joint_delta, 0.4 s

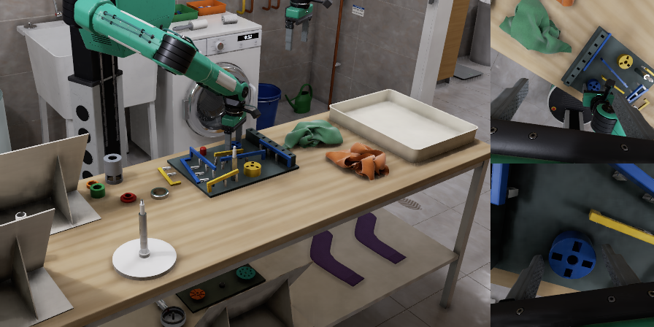R joints 82 8 -122 91 -101 58 83, 496 23 41, 1 -1 -100, 10 -99 1, 75. L joints 98 31 -86 85 96 -98 55, 653 150 415, 0 0 -100, 0 -100 0, 110. Torso joints 761. Base. Camera 1459 -1650 1017, -42 77 -48, 87 50 4

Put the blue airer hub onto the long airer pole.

R485496495485490492499500 B500500500
